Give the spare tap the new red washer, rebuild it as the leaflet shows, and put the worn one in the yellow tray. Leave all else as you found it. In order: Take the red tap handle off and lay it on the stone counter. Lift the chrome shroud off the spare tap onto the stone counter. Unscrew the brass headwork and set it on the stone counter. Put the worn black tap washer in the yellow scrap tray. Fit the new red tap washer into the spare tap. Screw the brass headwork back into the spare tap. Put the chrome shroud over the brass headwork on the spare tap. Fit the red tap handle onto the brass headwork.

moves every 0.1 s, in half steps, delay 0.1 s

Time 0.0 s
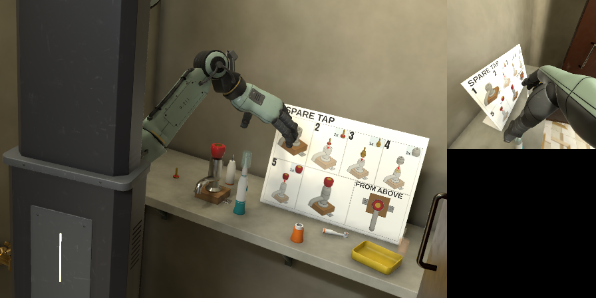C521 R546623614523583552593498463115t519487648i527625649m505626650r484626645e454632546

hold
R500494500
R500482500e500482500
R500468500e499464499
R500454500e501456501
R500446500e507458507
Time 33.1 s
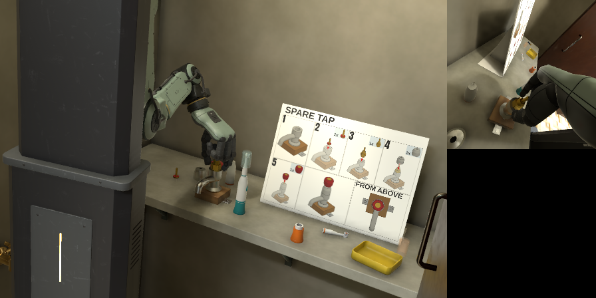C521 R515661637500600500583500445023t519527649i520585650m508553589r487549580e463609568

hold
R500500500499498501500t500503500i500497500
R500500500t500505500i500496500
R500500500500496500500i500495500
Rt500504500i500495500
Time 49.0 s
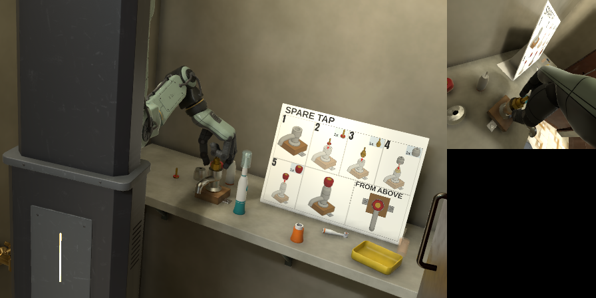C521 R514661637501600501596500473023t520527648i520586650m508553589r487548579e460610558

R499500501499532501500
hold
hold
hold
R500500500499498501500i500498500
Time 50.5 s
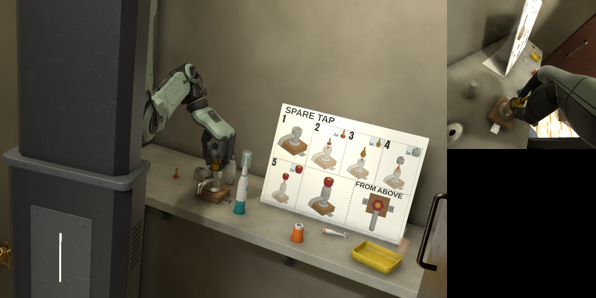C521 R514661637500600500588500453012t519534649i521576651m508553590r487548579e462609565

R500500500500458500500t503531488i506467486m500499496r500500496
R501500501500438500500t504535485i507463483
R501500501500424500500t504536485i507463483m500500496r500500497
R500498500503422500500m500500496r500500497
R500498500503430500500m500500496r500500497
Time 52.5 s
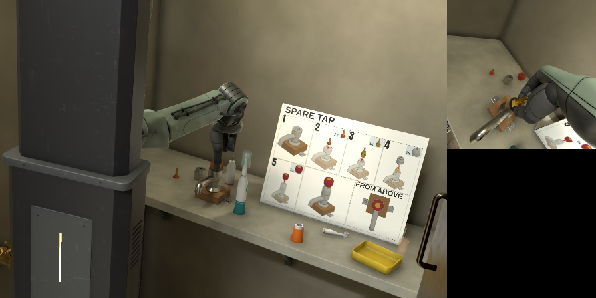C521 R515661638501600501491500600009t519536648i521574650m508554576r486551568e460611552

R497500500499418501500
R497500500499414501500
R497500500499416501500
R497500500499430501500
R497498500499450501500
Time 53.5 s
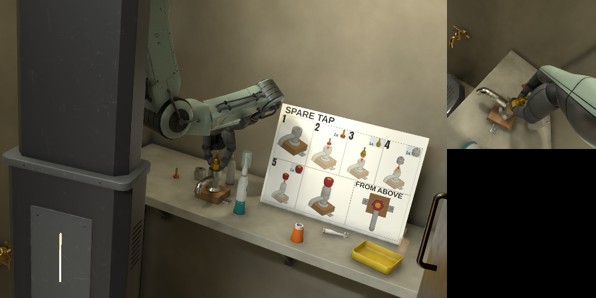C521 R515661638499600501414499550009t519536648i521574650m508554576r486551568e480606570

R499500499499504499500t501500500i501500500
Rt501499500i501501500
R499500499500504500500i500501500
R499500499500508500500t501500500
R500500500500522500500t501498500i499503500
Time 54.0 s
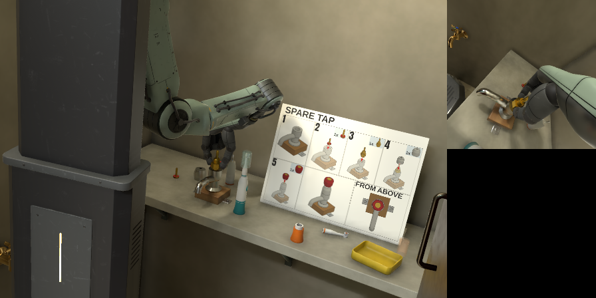C521 R514660638500600500415500552013t519533649i522576650m508554576r486551568e479606569

R500500500501542499500t501494499i499507499m500500502r500499504
R500500500501564499500t501491499i499509499m500500505r500499506
R501500499500580500500t500495500m500497507r500499506
R501498499501586499500t500499501m500498509r500499506
R501498499501584499500i500500501m500500507r500499506
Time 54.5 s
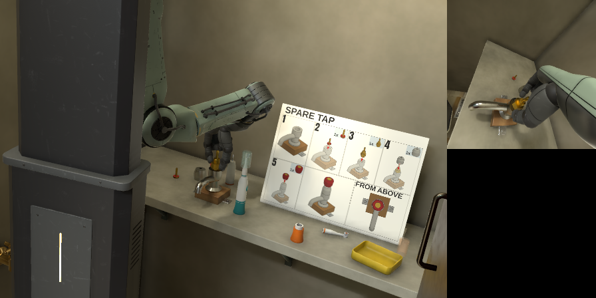C521 R514661638499600499447500585024t520526648i520585650m508553581r486550573e470609560

R500500500501576499500m500502505r500499505
R500500500501568499500m500501503
R500500500501564499500m500500503
R501500499500560497500
R501500499500556497500
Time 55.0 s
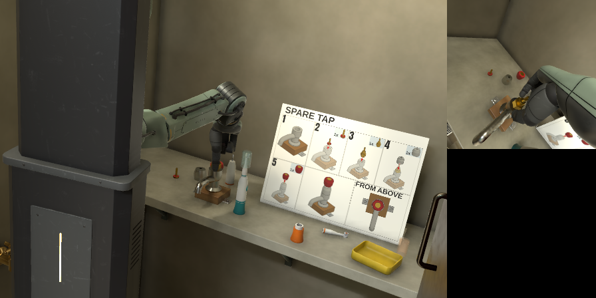C521 R515661638499600500515501599023t520527649i520585651m508552589r487549579e455611547

R500498500503554497500
R500500500501552499500
R500500500499550499500m500500499
R500500500499550499500
R500500500501552499500
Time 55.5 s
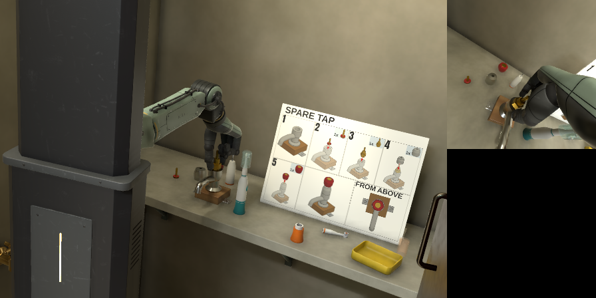C521 R515661637499600500561501579023t520527649i520585651m508552590r487549580e451610540

R500500500501552499500
R500500500499554499500
R499498501499556499500
R499500501500560500500
R500500500499564501500
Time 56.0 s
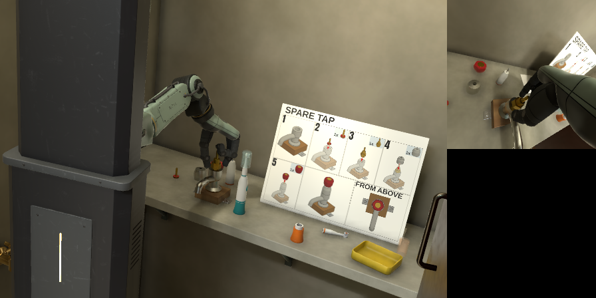C521 R515660637501600500592499539023t520527649i520585651m508552589r487549580e455610542

R500500500499570501500
R499500501499576501500
R497500500499578501500
R497500500497568500500
R499500501496550501500
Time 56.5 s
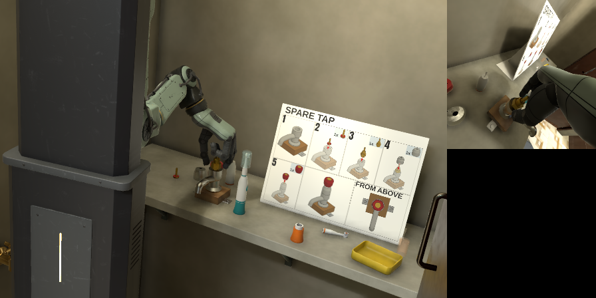C521 R515660637501600501596500472023t520527649i520585651m508552589r487549580e460610558

R500500500497526503500
hold
hold
hold
Rt500503500i500496500
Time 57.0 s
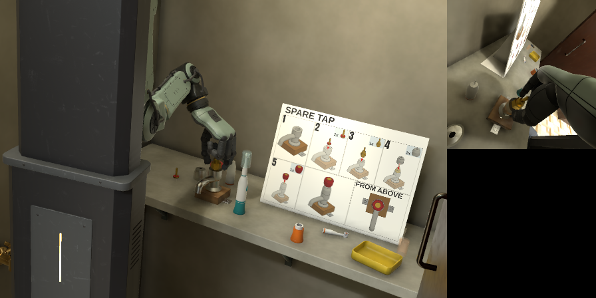C521 R514660637500600500587500450023t520527649i520585651m508552589r487549580e462609566

R499502501500498500500t500506500i500493500
Ri500493500
R500500500500498500500t500505500i501493500
R500498500500496500500t500505500i501493500
R500500500500496500500t500505500i501493500
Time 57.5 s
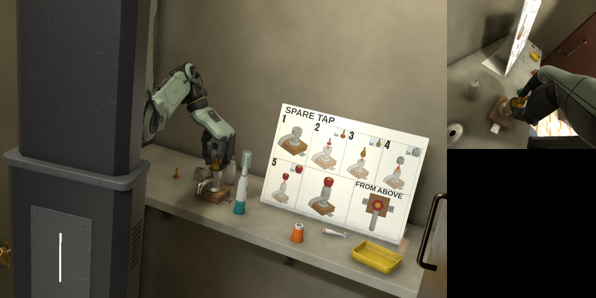C521 R514660637500600500588500452012t520533649i521577651m508552589r487549580e462609565

R500500500t500506499i501492498
R500500500500498500500t501519494i503478492m500500497r500500497
R500500500500496500500t503532487i506466484m500500496
R500500500500494500500t503537484i507463482r500500496
R500498500500478500500t504538484i507462482m500500496r500500497
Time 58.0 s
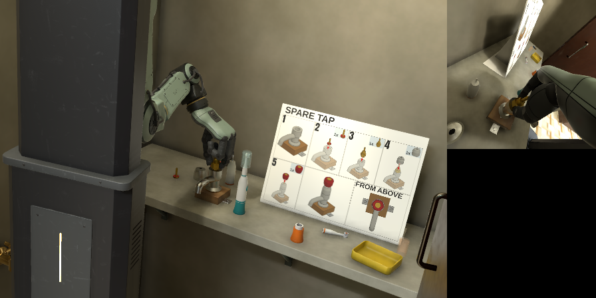C521 R515661637500600500589500454009t520535649i521574650m508552587r487549577e462609565

R499498501500458500500m500500496r500500497
R500498500501438501500t505537485m500500496r500500497
R500498500501424501500m500500496r500501497
R500498500501424499500
R500498500501430499500t506537485m500500496r500501497
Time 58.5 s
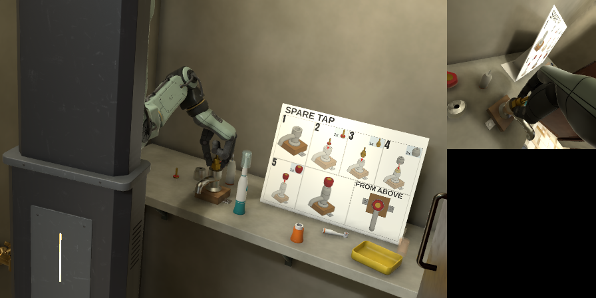C521 R515661637500600499600500498008t519536648i522574650m508553581r487549572e459611552

R500500500503434500500
R499500501503440500500m500501497r500501497
R497498500501446501500
R497500500501448501500
R499500501501448501500
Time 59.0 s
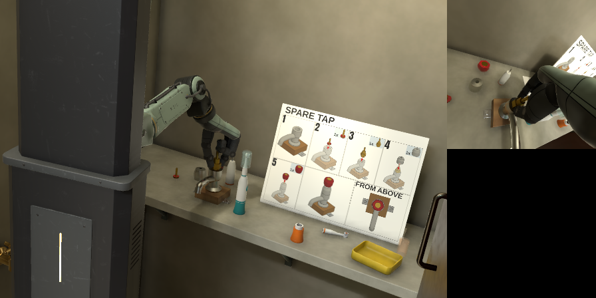C521 R515660637500600499584500554008t519536648i522574651m508553576r487551568e453610541

R497500500500448500500
R497500500500448500500
R497498500501450501500t507537485r500501499
R497498500501450501500
R497500500500448500500
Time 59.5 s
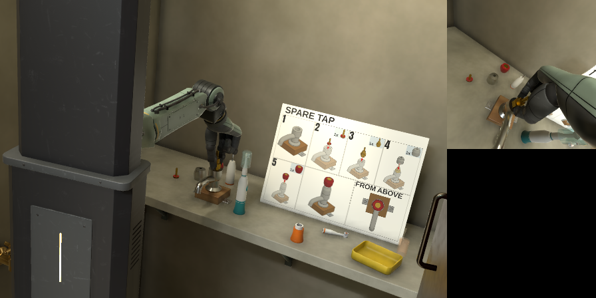C521 R515660638501600500544499590009t518536648i522574651m508554576r486551568e452610542

R497500500499446501500
R497500500499442501500
R497500500499438501500t508537485
R497500500499432501500
R497500500499424501500
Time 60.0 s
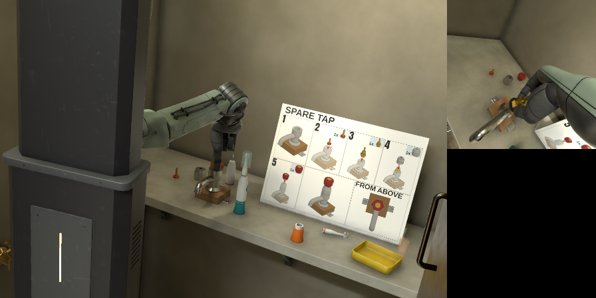C521 R515660638501600500497500600009t518536648i522574651m508554576r486552567e457611549

R497500500499418501500
R497500500499414501500
R497498500499416501500
R499498499499430501500
R499498499499450501500
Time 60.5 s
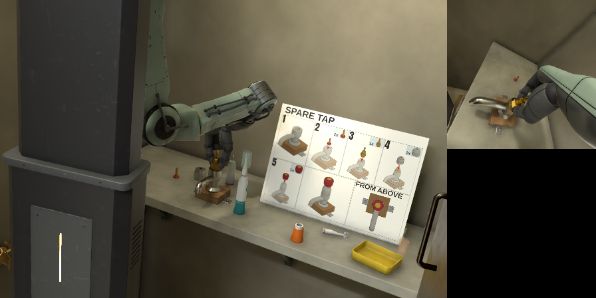C521 R515660638501600501428500569009t519536648i522574650m508554576r486552567e475608564

R497498497497474500500t508538485i506463483
hold
hold
R499498499500500500500
hold
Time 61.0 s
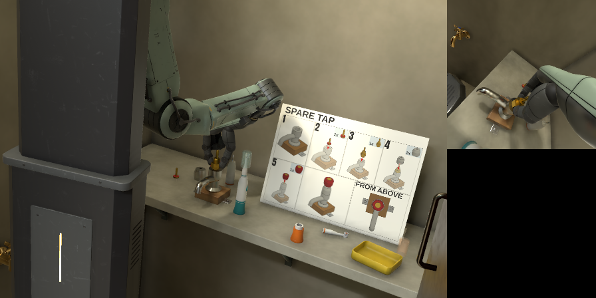C521 R514660638500600500413500550009t520536649i521574650m508554576r486552567e480606570

hold
hold
R499500499500504500500t506531489i505470488
R499500499500506500500t503512497i502488497
Rt500499500i499500500
R497500497499504499500i499500500
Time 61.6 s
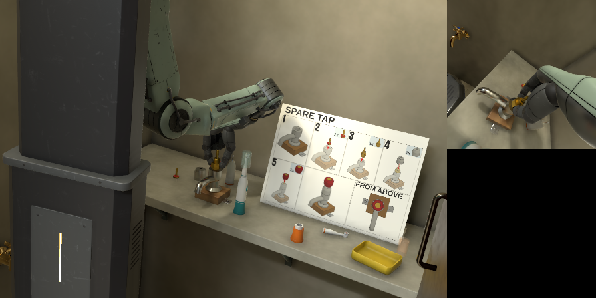C521 R514660638500600501414499551009t520535649i523574651m508554576r486552567e480606569

R499500499499504499500i499501500
R501500499500508500500t501500500
R501500499500524500500t501499499i500502499
R500500500500542500500t501495500i499507499m500500502r500499503
R500500500500564500500t500492499i498511498m500497505r500499506
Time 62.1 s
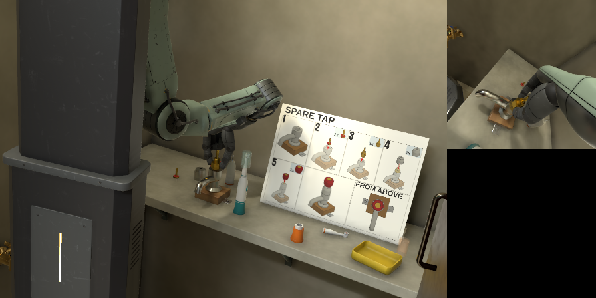C521 R514660638500600500419500559013t520533649i521576651m508554576r486552567e478607567

R501500499501580499500t500493500i499509499m500499508r500499506
R501500499501586499500t500498500i500504500m500500507r500499507
R501498499501584499500i500500501m500501507r500499506
R500498500501578499500m500500503r500498505
R500500500501570499500m499500504
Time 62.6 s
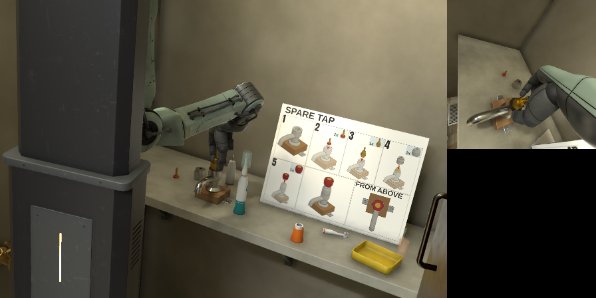C521 R515660638499600499477500597024t520526648i520586650m508552585r487550577e462610554

R500500500501566499500t500501500i500499500m499501504
R501500499501560499500m499501505r500500501
R500500500500554497500m500500502
R500500500500552497500
R500500500501552499500m500500499
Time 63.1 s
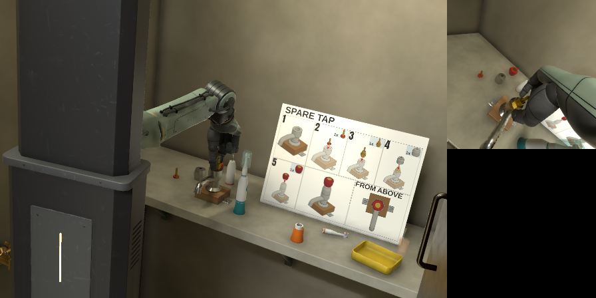C521 R515660638499600500536501593023t520527648i520586650m507553591r487548580e452610544

R499500499501550499500
R500500500499550499500
R500500500499550499500
R500500500501552499500
R500500500501554499500
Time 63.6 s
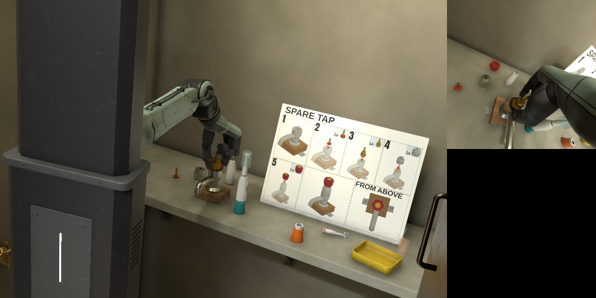C521 R515660637500600500579500561023t520527648i520586650m508552590r487549580e453610540

R500500500500554500500
R500500500499560501500
R499500501497564500500
R499500501497570500500
R497500500499578501500
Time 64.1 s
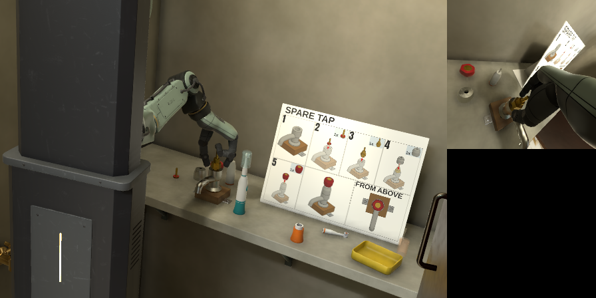C521 R515660637500600501599499516023t520527648i520586650m508552590r487549580e457611547

R497500500499578501500
R500500500499564501500
R500500500499544501500
R500500500497522503500
hold
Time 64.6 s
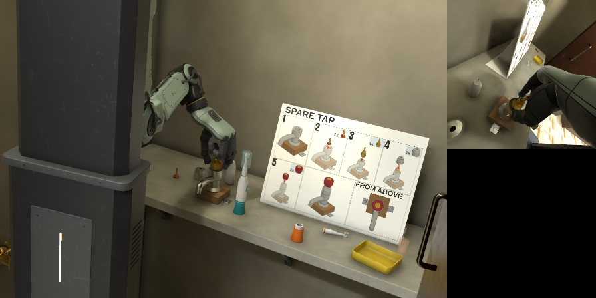C521 R515660637501600501589500455023t520527648i520586650m508552590r487549580e462610564

hold
R499500499500498500500t500502500i500496500
R500500500500496500500t499504500i500494500
Ri500494500
R500500500500498500500t500504500i501493500
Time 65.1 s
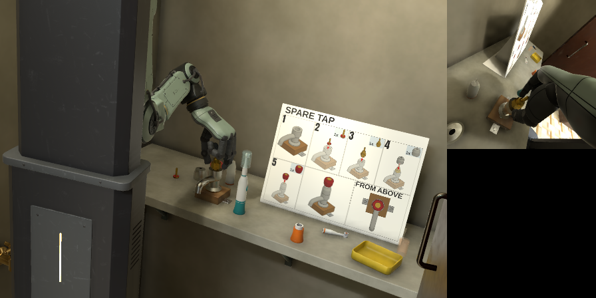C521 R514660637500600500589500454020t520529648i520583650m508552590r487549580e462609565

R499500499500498500500t500503500i501493500
R500500500500496500500t500503500i500493500
Rt500504500
R499500501500498500500t500501500i500499499
R499502501500498500500t501512497i502485495m500500498r500500498
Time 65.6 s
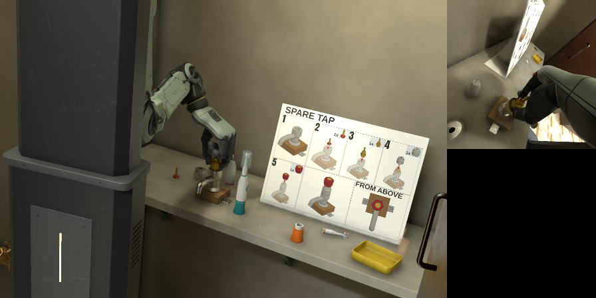C521 R515660637500600500590500456012t519533649i521575651m508552590r487549580e462610564

R500502500500494500500t502526492i505471489m500499496r500500496
R500500500500478500500t504536486i507461482
R499500501500458500500i507463483m500500496r500500496
R499500501500438500500i507463483m500500496r500500497
R499500501500424500500t505535486m500500496r500500497
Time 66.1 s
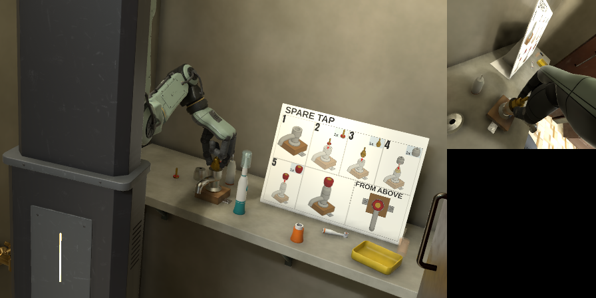C521 R515660637500600499596500472008t519535648i522573650m508552586r487549576e461610559

R500500500501424501500i507462482m500500496r500501497
R500500500503430500500
R499500501501434499500t506535486m500500496r500501497
R497500500501440499500
R499500499501444501500m500500497r500501497
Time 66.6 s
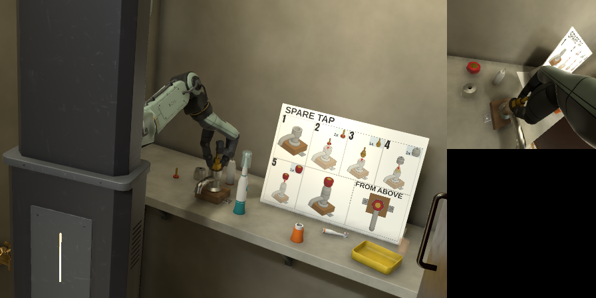C521 R515660637500600499592500538008t518535648i521573650m508552580r487550571e455610543

R499500499501446501500m500501498
R497500500500448500500
R497500500500448500500m500501498r500501499
R497500500501448501500
R497500500501448501500
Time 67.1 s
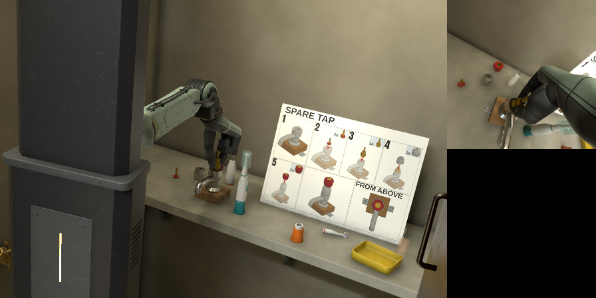C521 R515660638501600499562500578009t519536648i521573650m508553577r487551568e452610540

R497500500500448500500
R497500500500448500500
R499500499499446501500
R499500499499440501500
R497500500499434501500
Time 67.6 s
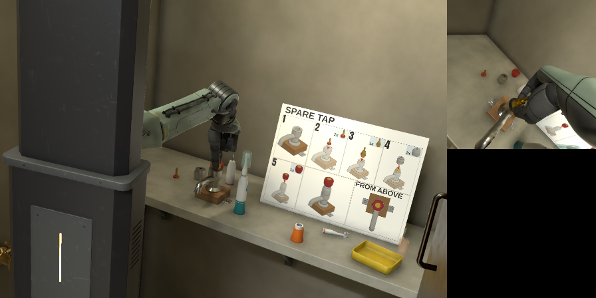C521 R515660638501600500517500599009t518536648i521574650m508554575r487552568e454610546

R497500500499428501500
R499500499499422501500
R499500499499418501500
R497500500499414501500
R499500499499420501500
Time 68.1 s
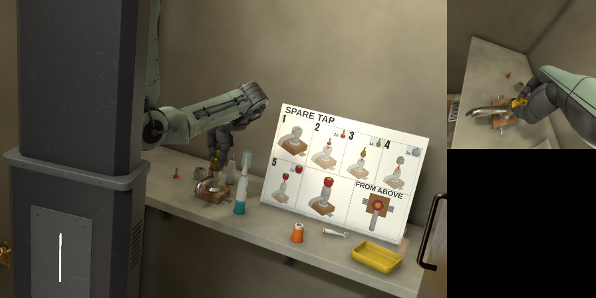C521 R515660638501600501449500586009t518535648i521573650m508554575r487552568e469610559

R499500499499436501500
R499500499499458501500
hold
R499500499499496499500
Rt507536486i507463483
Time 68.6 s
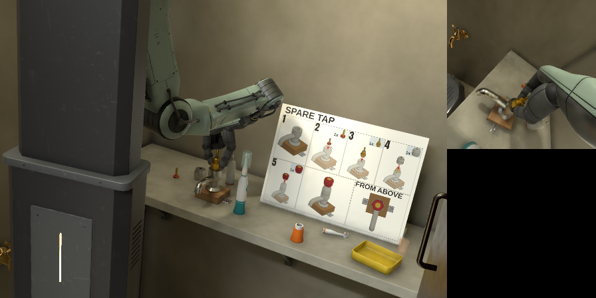C521 R514660638500600501414499551009t518535648i521573650m508554575r487552568e480606569

hold
Rt504521494i504478493
R499500499500504500500t500502500i500498500
Rt500499500i499500500
R500500497500504500500i499501499
Rt501500499
